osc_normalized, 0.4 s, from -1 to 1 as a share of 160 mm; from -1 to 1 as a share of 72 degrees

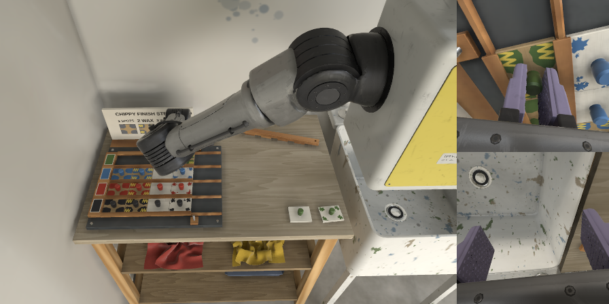R 222 -185 1028, -2 14 -99, -24 96 13, 94. L 382 531 859, 0 0 -100, -91 42 0, 16. Base. Camera -408 394 1743, 67 -2 -74, -2 -100 0

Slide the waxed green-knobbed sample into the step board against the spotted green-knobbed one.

[0.000, 0.000, 0.000, 0.000, 0.000, 0.000, -1.00, -0.005, 0.006, 0.004, 0.000, 0.000, 0.000, 0.40, 0.000, 0.000, 0.000]
